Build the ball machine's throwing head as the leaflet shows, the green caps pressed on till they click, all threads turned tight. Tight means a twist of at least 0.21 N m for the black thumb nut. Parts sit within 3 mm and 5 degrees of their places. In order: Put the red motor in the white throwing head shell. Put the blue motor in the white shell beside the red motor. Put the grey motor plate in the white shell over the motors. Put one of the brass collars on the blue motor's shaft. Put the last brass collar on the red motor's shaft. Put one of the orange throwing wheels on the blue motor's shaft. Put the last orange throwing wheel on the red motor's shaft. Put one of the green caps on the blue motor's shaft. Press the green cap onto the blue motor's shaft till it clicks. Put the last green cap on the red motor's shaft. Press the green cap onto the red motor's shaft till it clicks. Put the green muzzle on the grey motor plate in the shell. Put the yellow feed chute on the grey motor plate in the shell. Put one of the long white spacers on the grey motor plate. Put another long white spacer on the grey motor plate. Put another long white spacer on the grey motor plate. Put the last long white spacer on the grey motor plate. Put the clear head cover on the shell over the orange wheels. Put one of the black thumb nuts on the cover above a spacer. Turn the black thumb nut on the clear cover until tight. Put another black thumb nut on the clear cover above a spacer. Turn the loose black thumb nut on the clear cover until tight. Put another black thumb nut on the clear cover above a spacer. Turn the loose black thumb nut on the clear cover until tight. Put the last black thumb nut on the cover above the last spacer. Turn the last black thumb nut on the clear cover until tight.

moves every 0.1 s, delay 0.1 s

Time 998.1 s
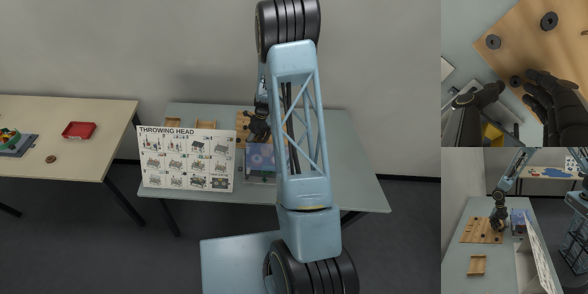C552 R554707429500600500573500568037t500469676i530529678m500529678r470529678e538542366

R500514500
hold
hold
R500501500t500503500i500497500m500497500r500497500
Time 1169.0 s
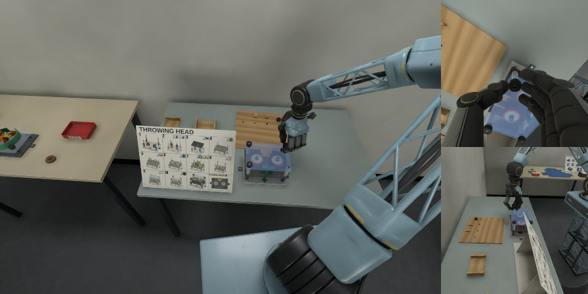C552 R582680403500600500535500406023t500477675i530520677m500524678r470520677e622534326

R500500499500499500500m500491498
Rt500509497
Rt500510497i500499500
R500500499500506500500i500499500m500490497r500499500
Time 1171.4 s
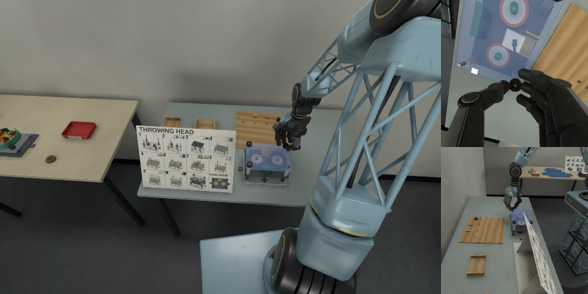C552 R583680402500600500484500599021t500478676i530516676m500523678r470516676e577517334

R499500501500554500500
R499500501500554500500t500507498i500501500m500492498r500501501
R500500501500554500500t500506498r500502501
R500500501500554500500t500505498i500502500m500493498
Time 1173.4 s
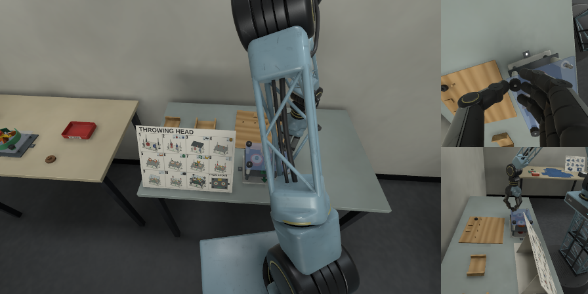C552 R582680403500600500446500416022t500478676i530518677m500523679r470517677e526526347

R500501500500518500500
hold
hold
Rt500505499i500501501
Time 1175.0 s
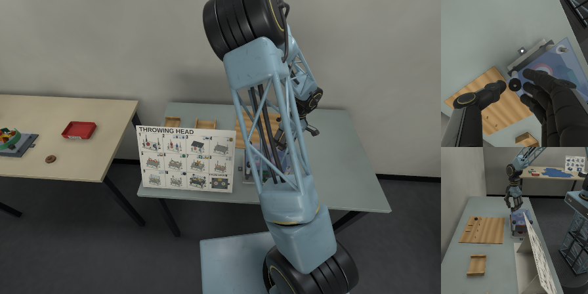C552 R582680403500600500428500430034t500470676i530525678m500528679r470525678e516532349

R500500500500498500500m500499500
R500500500500489500500i500501500
R500499500500478500500
R500498499500465500500
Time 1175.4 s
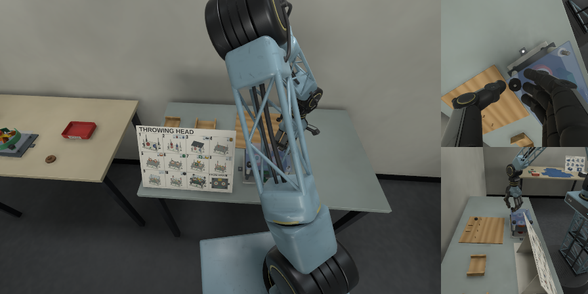C552 R583680403500600500436500423033t500470676i530527678m500527678r470527678e517531349

R499499499500455500500
R499499500500451500500
R500500500500450500500
R500500500500449501500
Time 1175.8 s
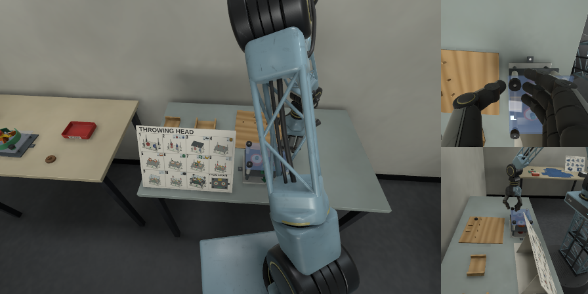C552 R582679403500600500496500400033t500470676i530527678m500527678r470527678e525526346

R500500499500448501500
R499499499500448500500
R499499499500448500500
R500499499500447501500
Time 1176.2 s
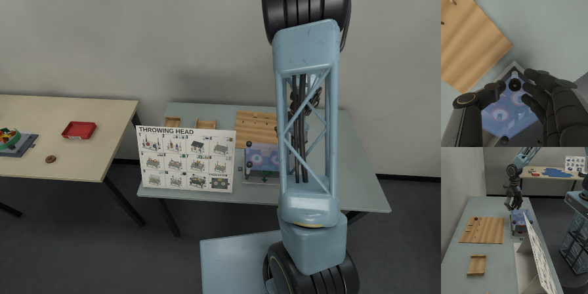C552 R582679403501600500573499432033t500470676i530527678m500527678r470527678e539521343

R501500500500447501500
R501500500501448500500
R500500499501448500500
R500500499500447501500
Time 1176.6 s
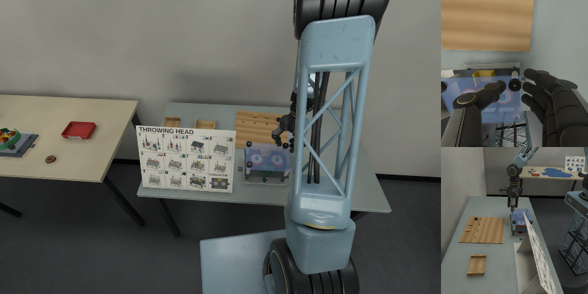C552 R582679403501600500600499492033t500470676i530527678m500527678r470527678e546519341

R501500499500447501500
R501500500500448500500
R501499500500448500500
R501499500500447500500
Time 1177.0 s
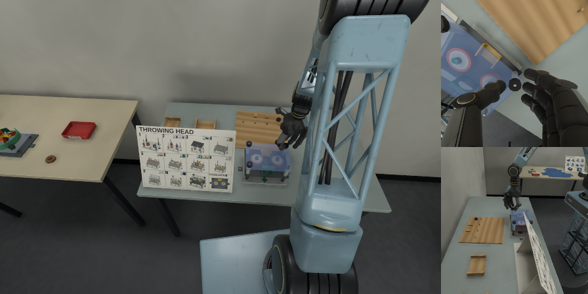C552 R582679402501600500577500564033t500470676i530527678m500527678r470527678e556517339

R501500500500447501500
R500500500500448501500
R501500500500448500500
R501500500500448500500
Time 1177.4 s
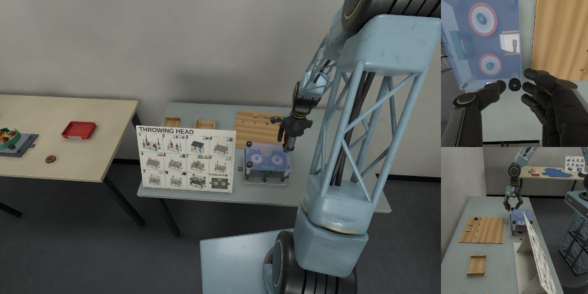C552 R583679402500600500510500600033t500470676i530527678m500527678r470527678e566516337

R500500500500447500500
R500500501500447501500
R500500501500448501500
R500500501500448500500
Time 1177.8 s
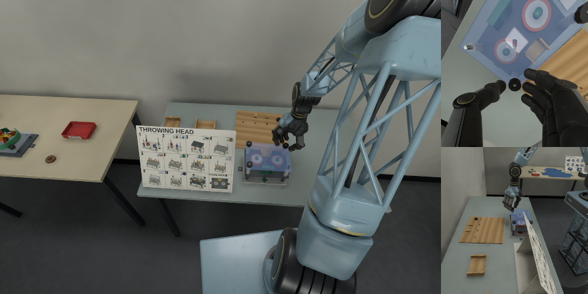C552 R583679403500600500437500578033t500470676i530527678m500527678r470527678e575517335

R500500500500447500500
R500500500500447500500
R500500500500448501500
R499500500500451501500
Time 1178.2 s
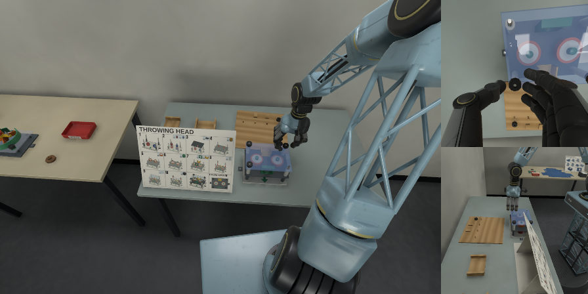C552 R583679403500600500401500511033t500470676i530527678m500527678r470527678e584518333

R500500501500459500500
R500500500500471500500
R500500500500485500500
hold
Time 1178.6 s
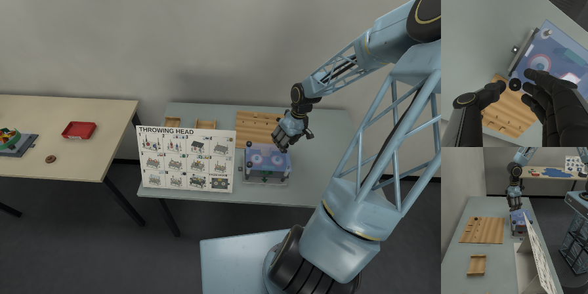C552 R583680403500600499409500460033t500470676i530527678m500527678r470527678e592520331

R500500500
hold
R500500500
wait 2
Rt500503500i500497500m500497500r500498500
Rt500505500i500495500m500494500r500495500
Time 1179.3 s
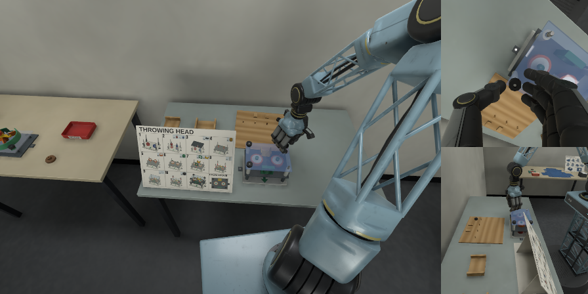C552 R583680403500600500409500458033t500470676i530527678m500527678r470527678e592520331

Rt500505500i500495500
Rt500505500i500495500m500499500r500495500
R500501500t500501500i500499500m500498499r500501500
Rt500503498i500499499m500496498r500500499
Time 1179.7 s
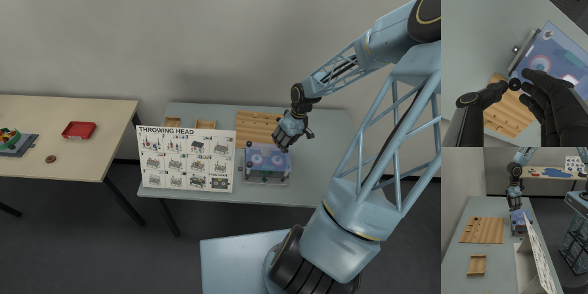C552 R583680403500600500409500458025t500475676i530522678m500524679r470522678e592520331

Rt500507497i500497499m500493498r500498499
Rt500511496i500495498m500492498r500495498
hold
Rt500510497m500491498r500496499
R500500499500499500500t500507498i500499500m500491498r500499500
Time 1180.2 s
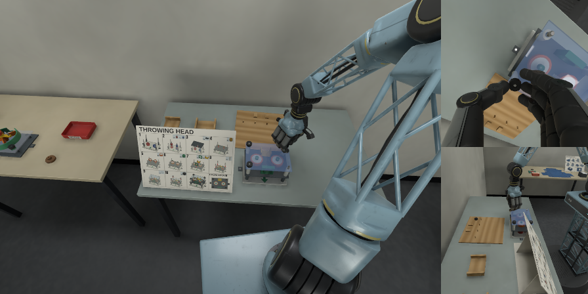C552 R583680403500600500409500458022t500478675i530518676m500524678r470519676e592520331

Rt500503499i500502501m500493498r500501501
R500500499500504500500r500502501
R500500499500514500500t500504499i500501501r500501501
R500500500500526500500t500506498m500492498
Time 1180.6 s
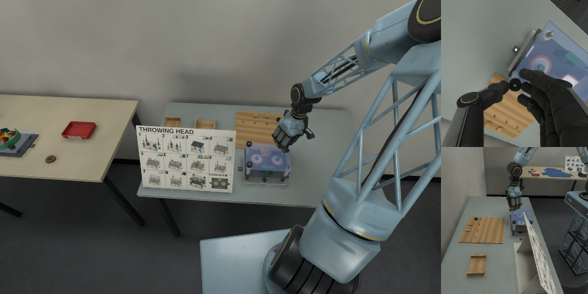C552 R583680403500600500409500460023t500477675i530518677m500523678r470518677e592520331

R500500500500539500500t500507498i500498500r500499500
R500501499500549500500t500509497i500498499m500491498r500498499
R500500499500553500500t500510497i500497499r500497499
R500500499500554500500m500490497
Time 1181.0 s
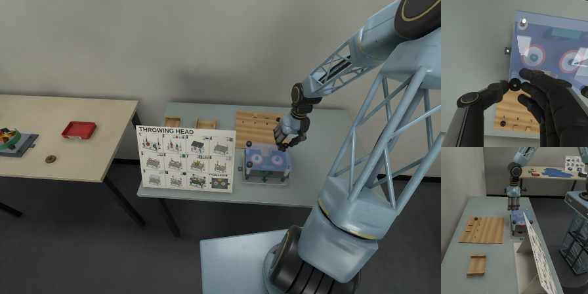C552 R583680403500600500401500511022t500478675i530517677m500523678r470518677e586519333

R500501499500554500500t500510497m500489497r500498500
R499500500499554499500i500498500m500488497r500498500
R499500500499554500500t500510497
R499501500500554500500
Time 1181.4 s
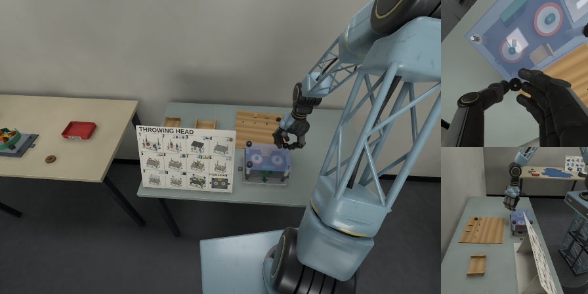C552 R583680402500600500438500579022t500479675i530515676m500524679r470516676e576517335

R499501500500554499500t500509497m500490497
R499501500500554499500t500507497i500501500m500491497r500501500
R499501500500554500500t500505499i500502501m500492498r500502501
R499500500500554500500t500505499i500503501r500503501
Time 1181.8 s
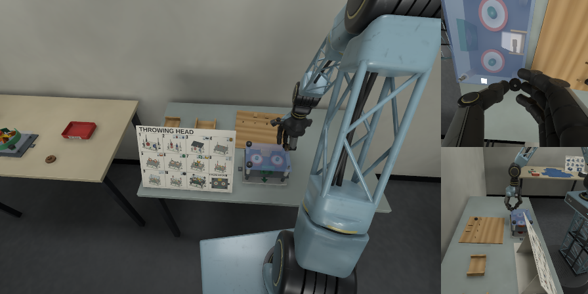C552 R583680402500600500513500599022t500478675i530514676m500523679r470515676e566517337

R499501501499554500500m500491498r500502501
R499501501499554500500i500501500
R499501500500554500500t500504499i500501500m500492498r500501500
R499501500500553499500m500493498
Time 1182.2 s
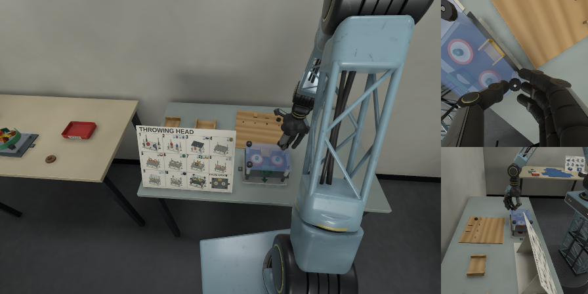C552 R583680402499600500580501560022t500478676i530517677m500523679r470517677e556517339

R499501501500553499500t500503499i500501500r500501500
R499501501500553499500i500501500r500501500
R499501501500553500500
R500501501500552500500t500504499m500492498
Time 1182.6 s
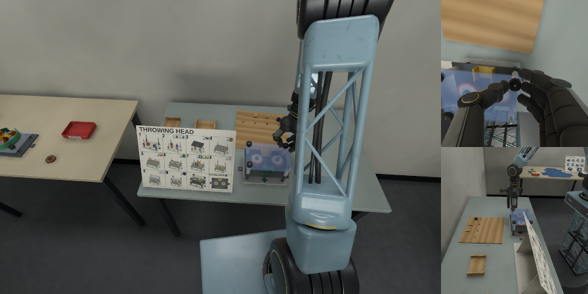C552 R582680402500600500599500486023t500477676i530517677m500523679r470518677e546519341

R500501501499551500500t500505498i500499500r500499500
R500501501499551500500t500506498m500491498
R500501501500552499500
R500501500500552499500
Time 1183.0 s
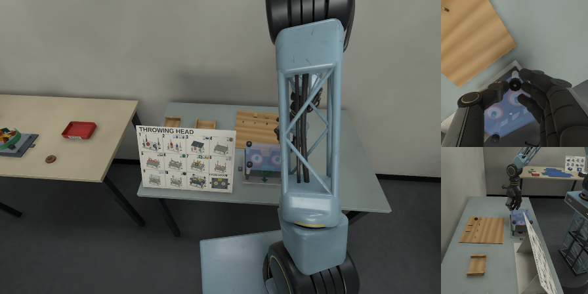C552 R582680403499600500563500422023t500478676i530517677m500524679r470518677e536522344

R500501500500552500500
R502501500499552500500t500504499m500492498
R502501500499547500500i500501500r500501500
R500501500499539500500t500503499m500494498
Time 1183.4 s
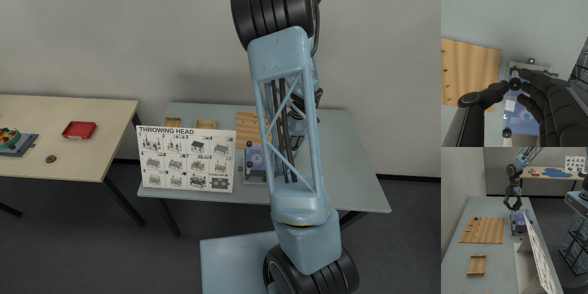C552 R582679403500600500491500400021t500478676i530517677m500523679r470517677e525526347

R501501500500527499500t500502499
R501501500500513499500
Rt500503499m500492497
Rt500506499i500499500m500491497r500499500
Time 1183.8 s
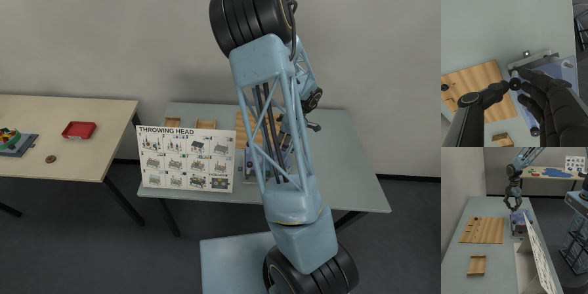C552 R582679403500600500452500412023t500477676i530518677m500523679r470518677e519530349

Rt500508498i500498500m500490497r500498500
Rt500504499i500499500m500494499r500499500
Rt500500499i500501500m500499500r500501500
Rt500499500m500501500
Rt500498500i500502500r500502500
Rt500498500i500502500m500501500r500502500
Rt500498500i500503500r500503500
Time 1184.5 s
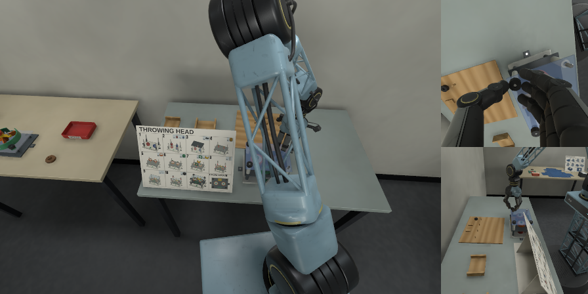C552 R582680403500600500452500412025t500476676i530518677m500525679r470519677e518530349

Rt500495500i500505500m500505499r500505500
Rt500494500i500507500m500504499r500506500
Rt500496500m500502499r500506501
Ri500504501
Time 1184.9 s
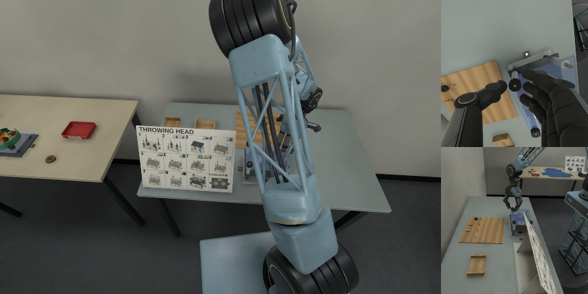C552 R582680403500600500452500412034t500472676i530524677m500528679r470524677e518530349

R500499500500496500500m500499500
R500499500500486501500
R500499500500474501500i500501500
R500499500500461500500
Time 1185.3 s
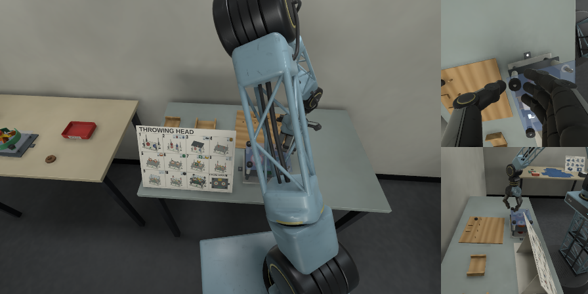C552 R582680403500600500465500406034t500471676i530527678m500528679r470526678e520529348

R499498499500453500500
R499499499500449500500
R500500500500448501500
R500500500501448501500
